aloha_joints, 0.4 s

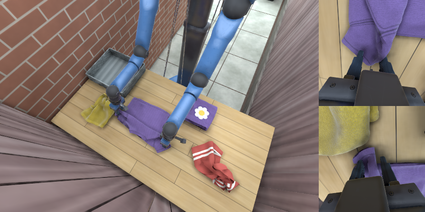R joints -3 27 68 0 -87 93, 626 -190 28, 14 0 -99, -99 0 -14, 40. L joints -2 33 58 0 -83 -88, 658 199 27, 14 0 -99, -99 0 -14, 40. Torso joints 702. Base. Camera 816 274 977, -34 -23 -91, -51 86 -3
[-0.029, 0.576, 1.007, -0.001, -1.442, -1.542, 0.43, -0.050, 0.468, 1.188, -0.007, -1.519, 1.617, 0.42, 0.702, 0.000, 0.000, 0.000]

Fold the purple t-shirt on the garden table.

[-0.031, 0.555, 1.133, -0.006, -1.547, -1.507, 0.43, -0.058, 0.458, 1.293, -0.013, -1.613, 1.589, 0.42, 0.702, 0.000, 0.000, 0.000]
